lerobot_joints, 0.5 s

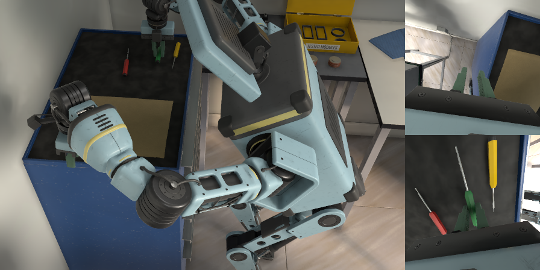R joints 151 63 -102 113 -72 98 -42, 449 -319 1004, 1 0 -100, -100 -4 -1, 15. L joints 148 39 -94 82 102 -99 43, 586 258 1086, 17 1 -99, 1 -100 -1, 26. Torso joints 344. Base. Camera 221 958 1961, 3 -68 -73, -100 -7 3
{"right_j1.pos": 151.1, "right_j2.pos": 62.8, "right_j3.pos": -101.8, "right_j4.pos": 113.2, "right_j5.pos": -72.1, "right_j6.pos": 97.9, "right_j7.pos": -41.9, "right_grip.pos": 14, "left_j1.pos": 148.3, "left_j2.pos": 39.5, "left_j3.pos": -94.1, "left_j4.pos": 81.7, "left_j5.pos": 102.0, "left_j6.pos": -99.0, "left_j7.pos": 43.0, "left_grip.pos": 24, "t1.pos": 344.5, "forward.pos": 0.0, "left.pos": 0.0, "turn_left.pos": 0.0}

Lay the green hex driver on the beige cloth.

{"right_j1.pos": 153.8, "right_j2.pos": 50.6, "right_j3.pos": -104.2, "right_j4.pos": 105.2, "right_j5.pos": -67.7, "right_j6.pos": 95.5, "right_j7.pos": -4.2, "right_grip.pos": 8, "left_j1.pos": 148.4, "left_j2.pos": 39.4, "left_j3.pos": -94.1, "left_j4.pos": 81.6, "left_j5.pos": 102.0, "left_j6.pos": -99.1, "left_j7.pos": 43.0, "left_grip.pos": 24, "t1.pos": 343.9, "forward.pos": 0.0, "left.pos": 0.0, "turn_left.pos": 0.0}
